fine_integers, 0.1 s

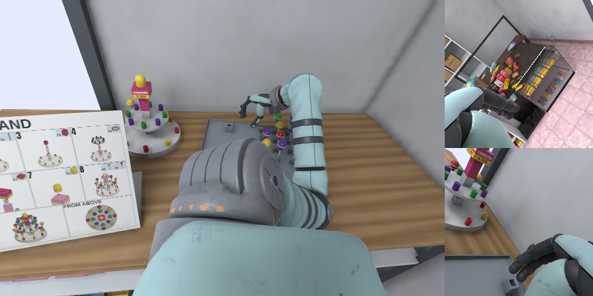R -23 -650 156, 23 1 -97, 64 -75 15, 34, tips 13 16 105, 20 62 106, 6 62 106. L 415 293 456, 1 0 -100, -100 0 -1, 81, tips 13 10 103, 18 -89 104, 3 -90 105. Base. Head -85 44. Camera 42 -82 563, 1 -72 -69, -99 -9 9
-2327,-64986,15637,28528,10758,3363,3404,1272,1576,10455,1981,6237,10581,574,6243,10584,41458,29278,45599,-22193,22178,-66,8060,1270,1035,10331,1782,-8905,10426,346,-8954,10525,0,0,0,-14802,7603

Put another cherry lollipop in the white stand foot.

-7430,-66175,14706,28457,10872,3496,3416,1285,1558,10456,1973,6197,10578,571,6244,10581,41455,29267,45623,-22191,22175,-55,8060,1270,1035,10331,1782,-8905,10426,346,-8954,10525,1,5,2,-14797,7601
